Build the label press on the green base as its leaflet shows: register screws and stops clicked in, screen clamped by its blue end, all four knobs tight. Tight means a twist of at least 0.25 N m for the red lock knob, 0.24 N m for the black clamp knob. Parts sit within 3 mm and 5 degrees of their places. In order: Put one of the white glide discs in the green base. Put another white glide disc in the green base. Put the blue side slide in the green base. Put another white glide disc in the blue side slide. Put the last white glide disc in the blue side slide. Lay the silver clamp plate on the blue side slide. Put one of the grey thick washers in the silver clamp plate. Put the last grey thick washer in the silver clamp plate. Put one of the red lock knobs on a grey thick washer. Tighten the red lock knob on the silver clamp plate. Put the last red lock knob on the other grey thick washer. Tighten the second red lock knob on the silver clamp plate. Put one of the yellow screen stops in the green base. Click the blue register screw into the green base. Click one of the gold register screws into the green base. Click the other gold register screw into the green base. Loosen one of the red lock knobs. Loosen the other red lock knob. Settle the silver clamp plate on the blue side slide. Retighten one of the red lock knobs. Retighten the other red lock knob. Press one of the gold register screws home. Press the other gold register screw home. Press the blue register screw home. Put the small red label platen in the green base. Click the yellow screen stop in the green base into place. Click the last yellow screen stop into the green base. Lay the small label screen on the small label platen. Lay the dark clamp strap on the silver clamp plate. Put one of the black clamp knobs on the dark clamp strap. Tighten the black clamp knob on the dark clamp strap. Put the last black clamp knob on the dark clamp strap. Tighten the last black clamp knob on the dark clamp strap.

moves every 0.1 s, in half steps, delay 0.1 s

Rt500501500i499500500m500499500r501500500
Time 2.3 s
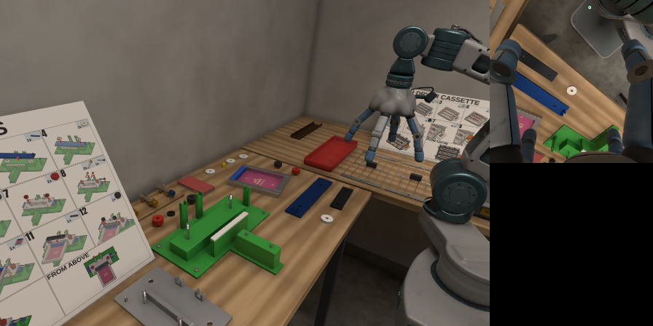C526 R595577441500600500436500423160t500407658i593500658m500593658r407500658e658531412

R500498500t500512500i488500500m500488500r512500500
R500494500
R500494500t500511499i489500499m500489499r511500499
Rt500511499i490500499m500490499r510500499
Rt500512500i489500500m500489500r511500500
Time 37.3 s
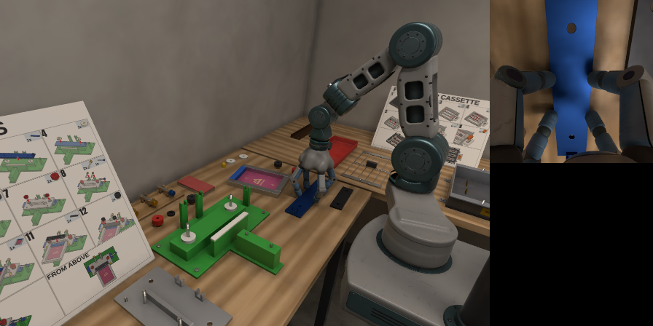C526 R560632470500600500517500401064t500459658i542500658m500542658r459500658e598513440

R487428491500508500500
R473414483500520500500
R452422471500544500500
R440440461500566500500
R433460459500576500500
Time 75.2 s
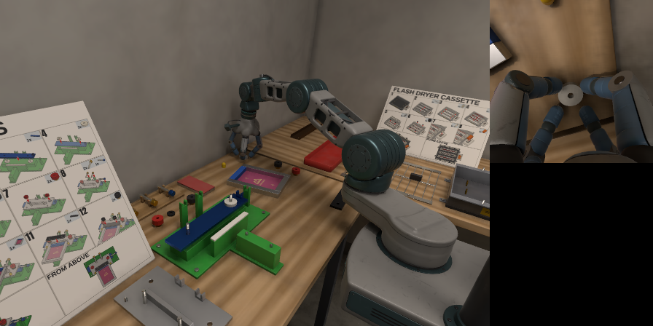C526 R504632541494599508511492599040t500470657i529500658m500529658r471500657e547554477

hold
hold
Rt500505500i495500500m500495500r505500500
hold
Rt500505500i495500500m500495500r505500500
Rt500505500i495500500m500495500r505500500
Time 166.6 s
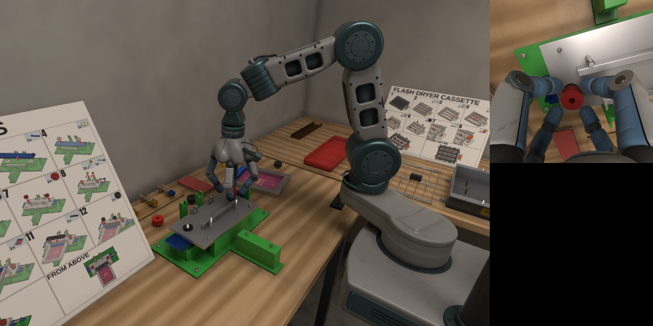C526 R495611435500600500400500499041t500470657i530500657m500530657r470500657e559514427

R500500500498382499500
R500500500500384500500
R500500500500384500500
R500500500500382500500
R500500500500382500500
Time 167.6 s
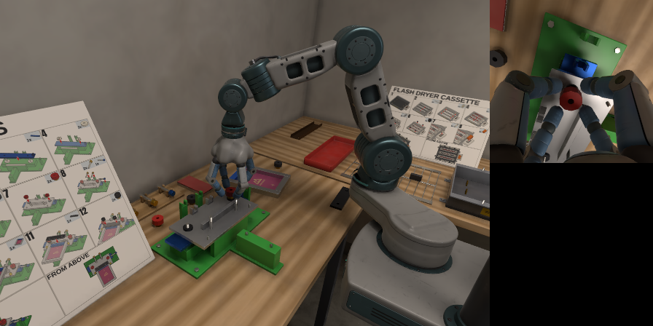C526 R495611435500600500558500419040t500470657i530500657m500529657r470500657e560516429

R502502501500468500500t500505500r505500500
Rt500505500i496500500m500496500r505500500
Rt500503500i496500501m500496501r501500500
Rt500500499i496500501m500496501r499500500
Rt500499499i496500500m500501500
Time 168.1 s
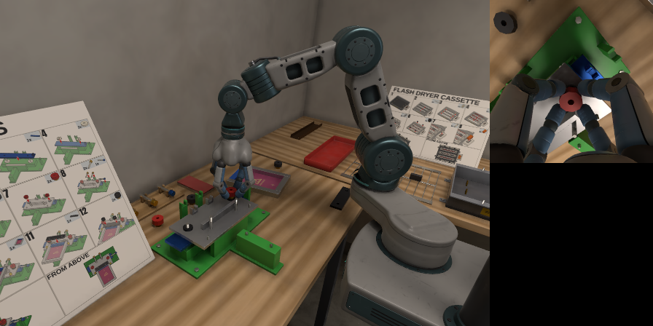C526 R495612435500600500583500444030t500476658i525500657m500525657r475500658e560516429

Rt500503499i498500499m500497499r503500499
Rt500509497i491500495m500489495r511500495
Rt500510496i488500494m500486494r514500494
Rt500510496i487500494m500485493r515500494
Rt500511496i486500494m500484493r515500494
Ri485500493r516500493
Rt500511495m500484492
Rm500483492
R498498499500502500500t500512495i483500492m500481491r518500492
R498498499500536500500t500518491i475500486m500473485r527500486
R500498500500580500500t500520490i472500484m500470483r529500484
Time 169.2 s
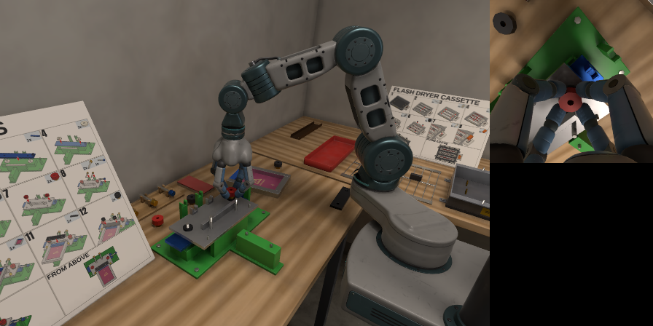C526 R495612435500600500582500443026t500477657i522500657m500522657r476500657e560516429

R500498500500604500500t500521489i470500482m500468481r531500482
R500498500500610500500
R500498500500610500500
R500498500500610500500
R499498502501610498500
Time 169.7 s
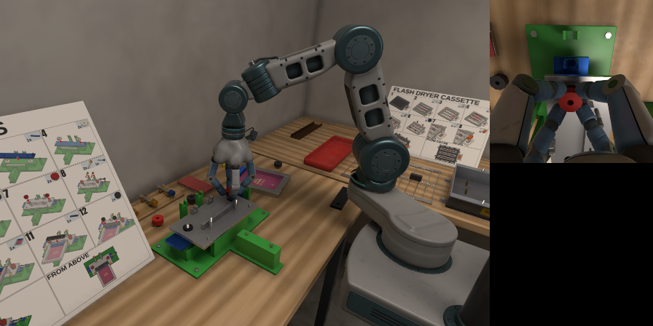C526 R495612435500600500508500400025t500478657i521500657m500522657r477500657e560516429

R499498502501610498500
R499498502500610500500
R499498502500610500500
R501498503500612500500
R501498503500612500500
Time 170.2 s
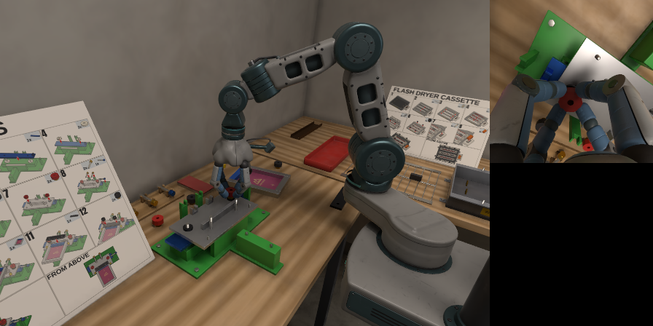C526 R495612435500600500420500440025t500478657i521500657m500522657r477500657e559514428

R501498503501610498500e500500500
R501498503501608498500
R502498501500596500500
R503498502500582500500
R503498502500572500500
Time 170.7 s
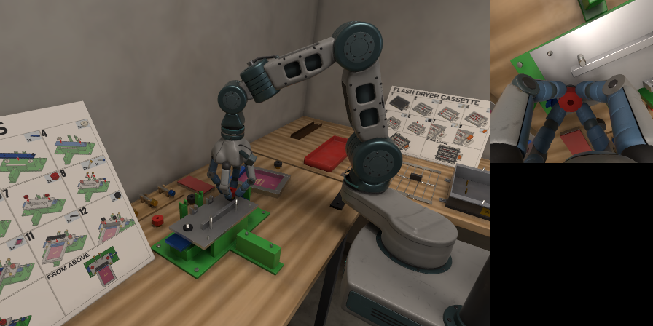C526 R494612435500600500406500534025t500478657i521500657m500522657r477500657e558514427

R503498502500570500500
R503498502500570500500
R503498502500570500500
R503498502499570497500
R504498500499568497500
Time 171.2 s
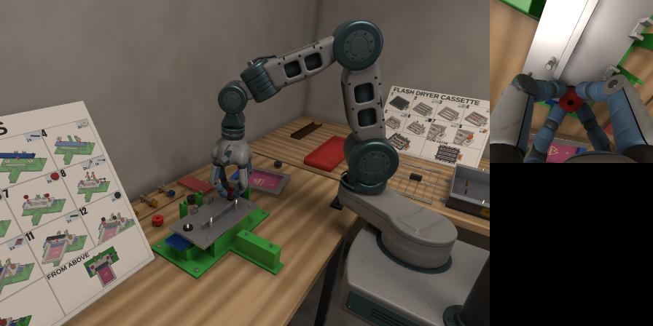C526 R494612435499600500446499584025t500478657i521500657m500522657r477500657e558513426

R504498500500568500500
R504498500500570500500
R503498499500570500500
R503498499501570498500
R503498499500570500500
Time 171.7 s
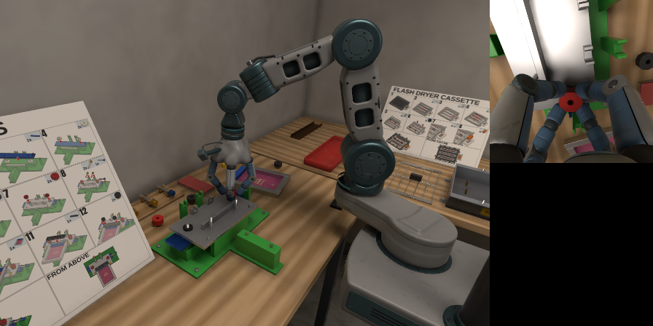C526 R494612435500600500507500600025t500478657i521500657m500522657r477500657e557513424

R503498499500568500500e503500499
R503498499500568500500
R503498499500570500500
R503498499500570500500
R503498499500570500500
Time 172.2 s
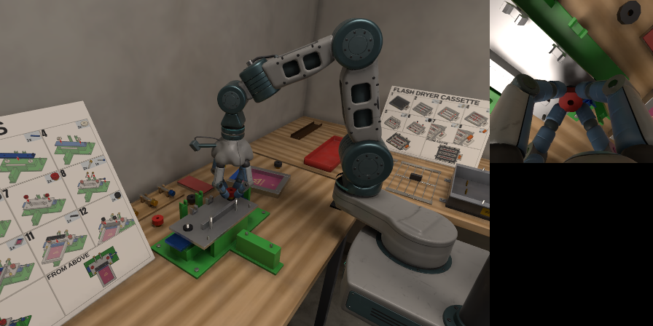C526 R494612435500600500565500576025t500478657i521500657m500522657r477500657e557512423

R501498498500570500500
R501498498500570500500
R500500500500486500500
hold
hold
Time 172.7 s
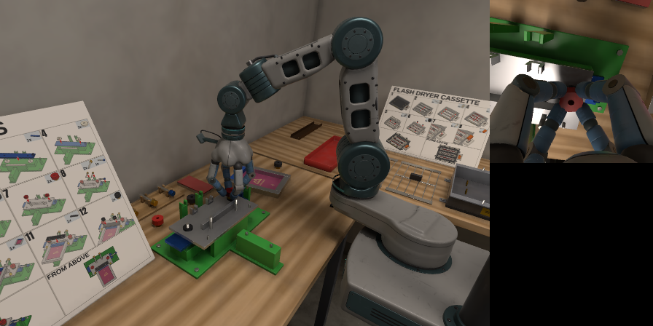C526 R494612435500600500590500544024t500478657i521500657m500522657r478500657e556512421

hold
hold
R500500500500510500500
R500500500500520500500
R500500500500526500500
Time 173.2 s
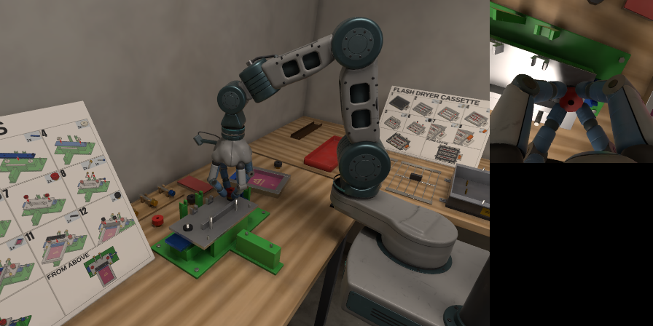C526 R494612435500600500589500546024t500478657i521500657m500522657r478500657e556512422

R500500500500526500500
R500500500500516500500
hold
hold
R500498500500516500500
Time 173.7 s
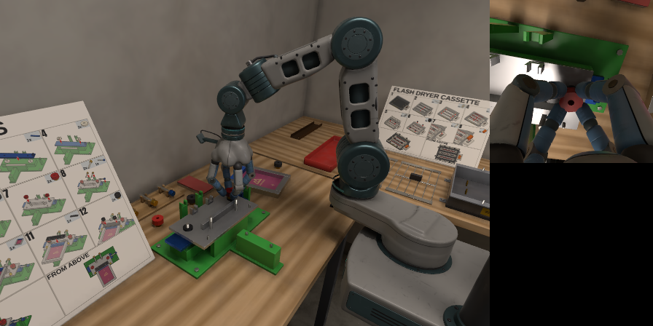C526 R494612435500600500594500534024t500479657i521500657m500521657r478500657e556512421

R500498500500528500500
R500500500500522500500
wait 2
Rt500515493i477500487m500475486r523500488
Rt500505498i492500496m500491496r508500496
Rt500499500i501500500m500501500r499500500
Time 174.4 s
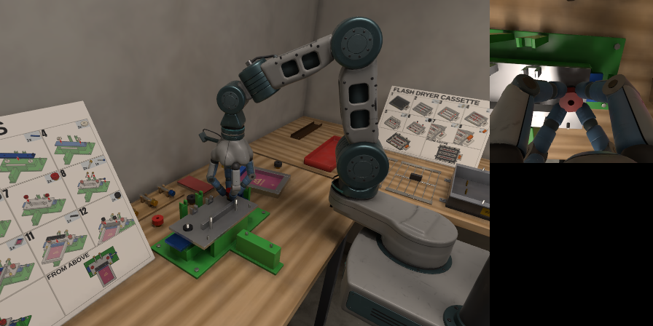C526 R494612435500600500597500523024t500479657i521500657m500521657r478500657e556512420

Rt500497500i503500500m500503500r497500500
Rt500495500i505500500m500505500r495500500
Rt500492500i508500500m500508500r492500500
Rt500494500r491500500
Rm500504500r490500501
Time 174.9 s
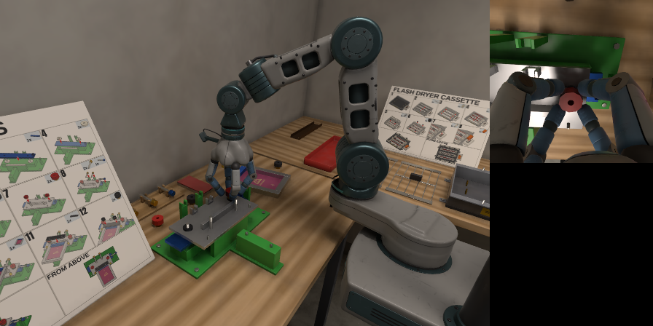C526 R494612435500600500598500522036t500472657i527500657m500527657r474500656e556512420

R501500498r490500502
hold
R501496498500498500500r490500503
R501478498500484500500
R499460497500468500500r490500503
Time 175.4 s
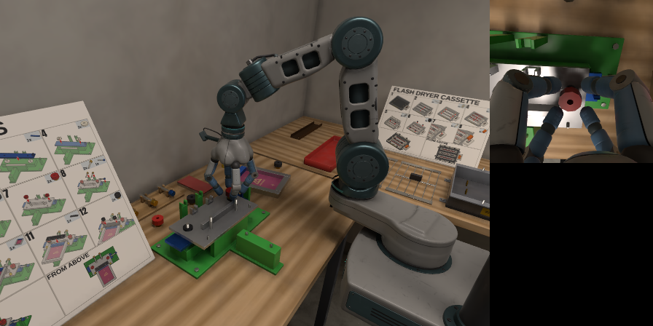C526 R495611435500600500597500523043t500469657i531500657m500531657r469500656e556512420

R497448501500446500500r499500501
R489448502498430499500t500497500i503500500m500502500
R465464506498428499500r504500499
R433484512500438500500m500502500
R405510515500464500500
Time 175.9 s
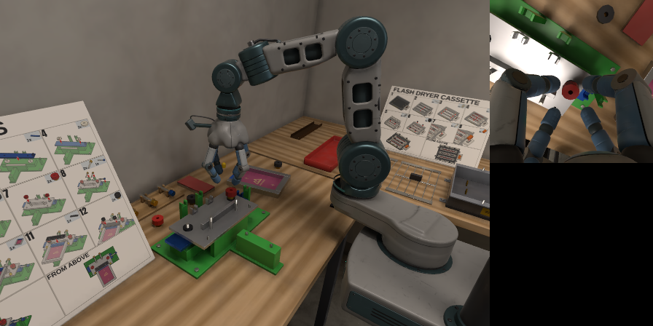C526 R489600436500600500571500571047t500467657i533500657m500533657r465500658e558512421

R389530517500488500500
R386536500
R387528479
R394518450
R405518436
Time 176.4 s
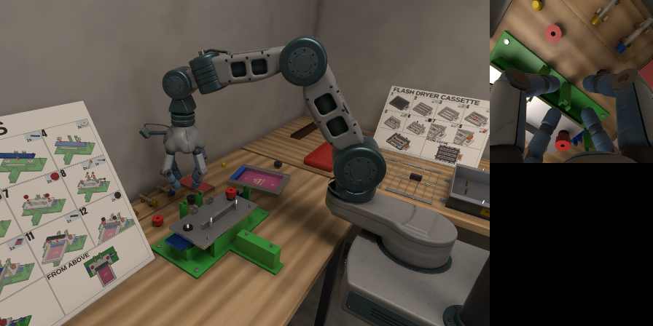C526 R461606435501600499563500578048t500466657i534500657m500533658r466500657e531522422

R421542449
R439568473e443554489
R465572492
R488558497
R499532497
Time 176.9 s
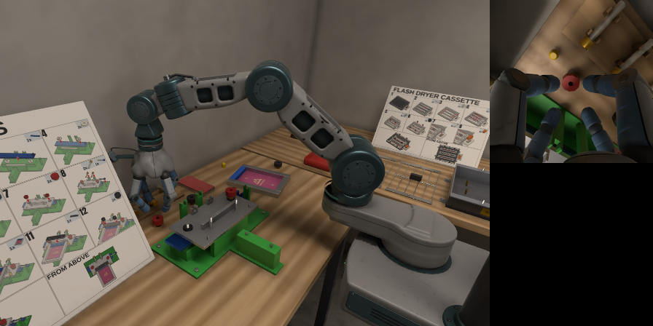C526 R445619426501600500563500578048t500466657i534500657m500533657r466500657e514535416

hold
hold
hold
R500514500
R499528502
